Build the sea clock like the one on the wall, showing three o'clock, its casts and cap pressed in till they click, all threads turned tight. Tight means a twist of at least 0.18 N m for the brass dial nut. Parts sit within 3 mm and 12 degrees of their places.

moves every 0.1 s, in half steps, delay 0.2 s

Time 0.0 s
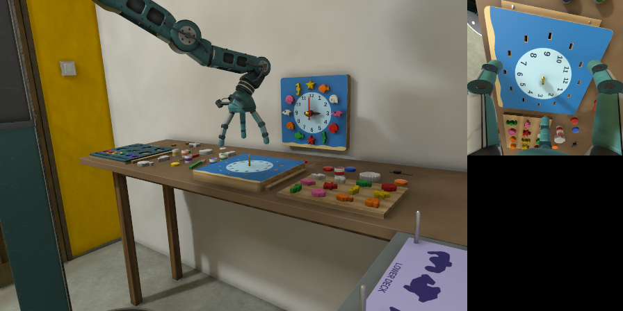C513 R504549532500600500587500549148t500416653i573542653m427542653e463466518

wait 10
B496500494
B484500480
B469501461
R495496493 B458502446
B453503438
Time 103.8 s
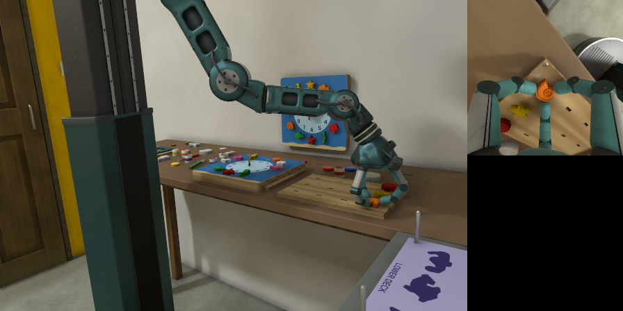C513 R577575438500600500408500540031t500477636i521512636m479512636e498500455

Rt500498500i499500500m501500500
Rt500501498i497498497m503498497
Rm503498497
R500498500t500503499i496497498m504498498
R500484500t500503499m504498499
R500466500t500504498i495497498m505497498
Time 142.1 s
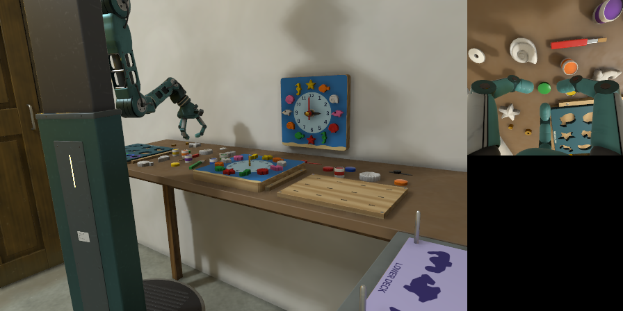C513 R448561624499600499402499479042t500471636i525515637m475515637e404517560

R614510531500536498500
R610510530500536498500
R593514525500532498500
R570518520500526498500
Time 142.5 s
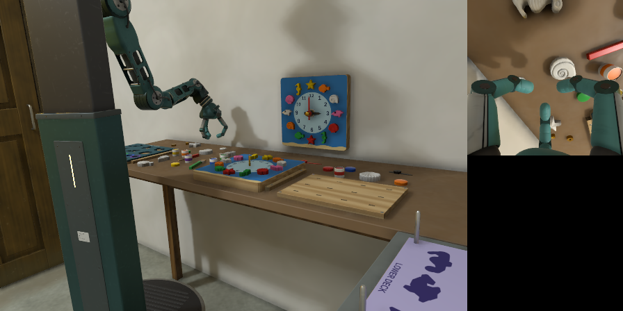C513 R471564631499600500400499506042t500471636i525515637m475515637e416512575

R542524512500516498500
R519526505
R507520503
R502510502
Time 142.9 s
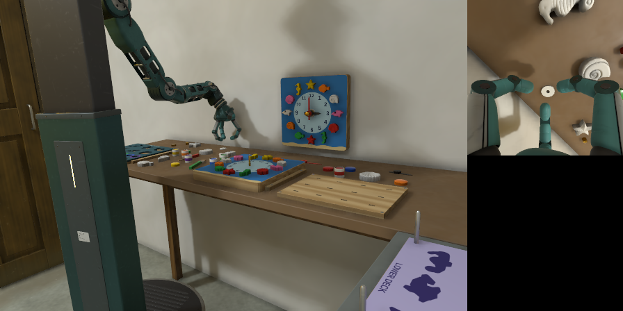C513 R485568634499600499402499522042t500471636i525515637m475515637e427504586

hold
hold
hold
R493508509500498500500
R485516518
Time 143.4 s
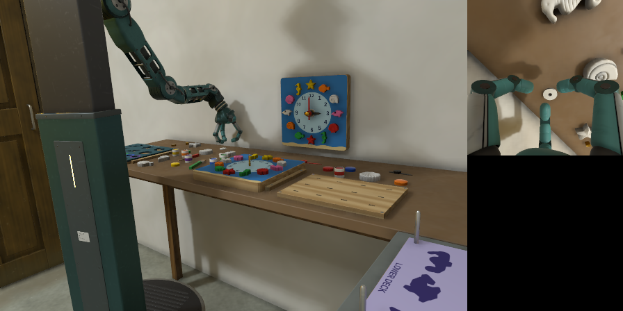C513 R485570634500600500402500522042t500471636i525515637m475515637e428504586

R480522527500496500500
R478524530502494500500
R482526525
R486526516500498500500
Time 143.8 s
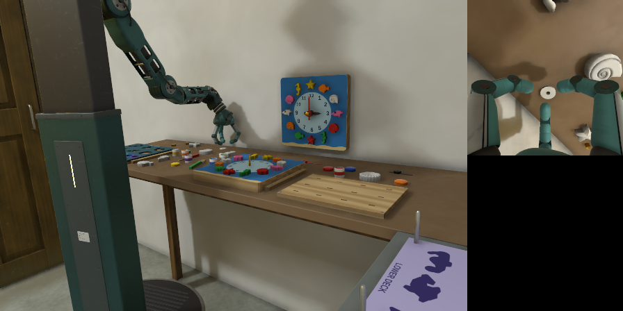C513 R483573637500600500402500520042t500471636i525515637m475515637e428503589

R495522507
R498516502
R500510500
hold
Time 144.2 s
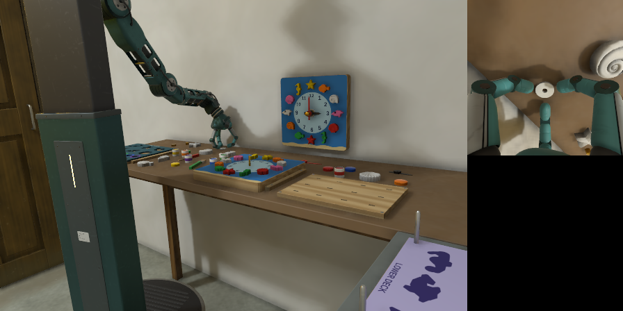C513 R480578641500600500402500518042t500471636i525515637m475515637e428501592

R500500500
Rt500504501i497498500m503498500
Rt500506501i492496500m507496500
Rt500506500i491495500m509495500
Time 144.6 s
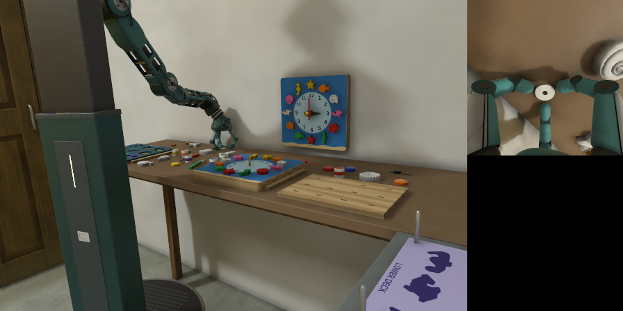C513 R480579641500600500402500518042t500471636i525515637m475515637e428500592

Rt500504500i495497500m505497500
Rt500503500i496498500m504498500
Rt500498500i499499500m501500500
Rt500499499i496498498m503498498
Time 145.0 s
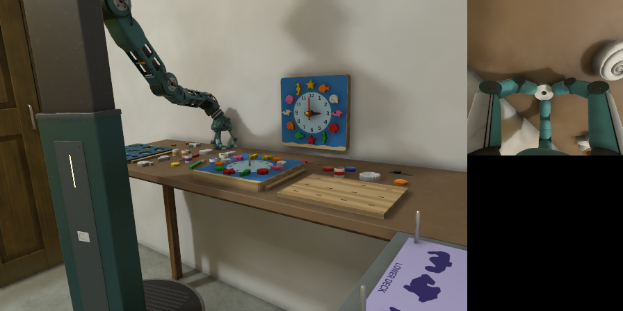C513 R480579641500600500402500518026t500477637i518510637m482510637e428500592

Rt500501498i495497497m505497497
R500500500
R500492500t500504498i495497497m505497497
R500482500
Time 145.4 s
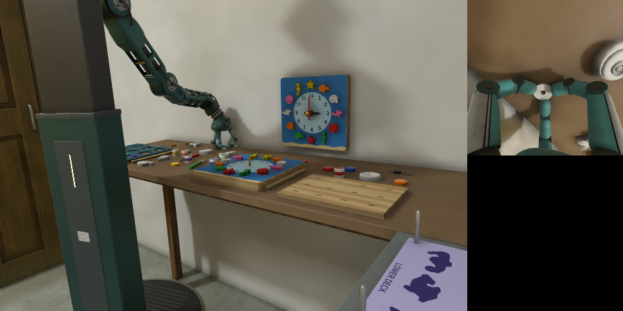C513 R480579641500600500402500518025t500476636i516509637m483510636e428500592

R500470500
R500458500
R500434500
R501414494
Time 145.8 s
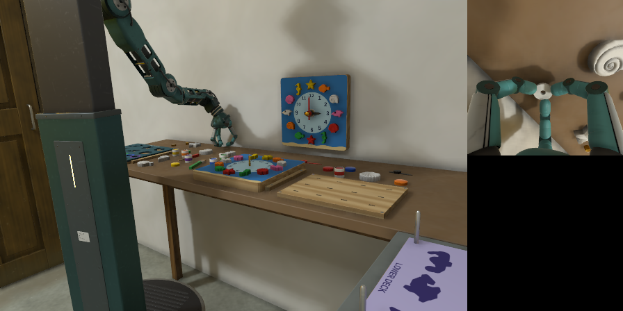C513 R480575641500600500402500518025t500476636i516509637m483510636e427501591

R506416473
R512434448500502500500
R520464420500504500500
R526486401498506500500
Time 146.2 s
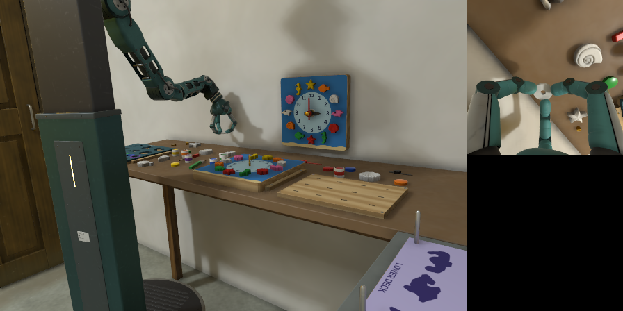C513 R481559638500600500402500518025t500476636i516509637m483510636e426504588

R526500393498506500500
R526502393500506500500
R526502393500506500500
R526500393498508500500
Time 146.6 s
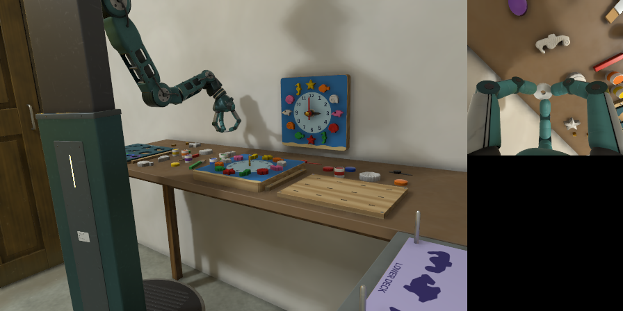C513 R486556618500600500402500522025t500476636i516509637m483510636e424509576

R526500393498506500500
R526500393498506500500
R526500393500506500500
R526500393500506500500
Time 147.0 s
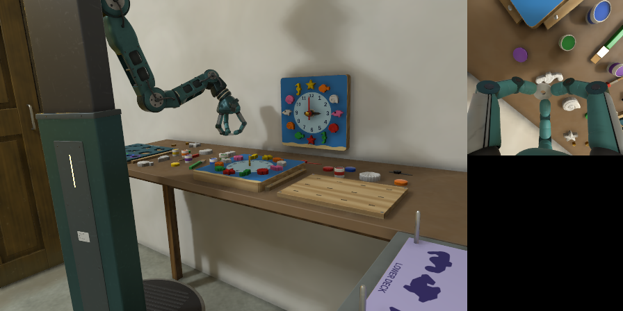C513 R491556595500600500404500526025t500476636i516509637m483510636e421513565

R526500393500506500500
R526500393498506498500
R526500393498506498500
R526500393498506500500
